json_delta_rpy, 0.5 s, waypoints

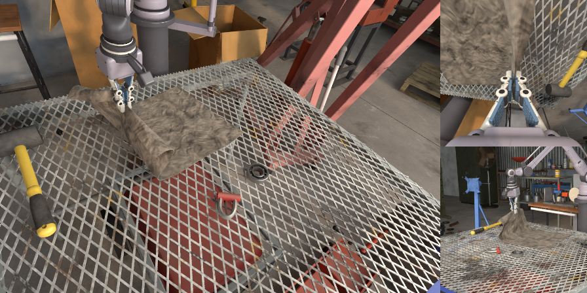R 479 93 159, -6 -11 -99, 81 -58 1, 3. Camera 945 345 553, -70 -1 -72, -14 98 13

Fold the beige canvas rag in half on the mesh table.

{"arm": {"position": {"x": -97.2, "y": 70.6, "z": -0.4}, "rotation": {"roll": -1.4, "pitch": -2.2, "yaw": 0.1}, "grip": 0.04}}
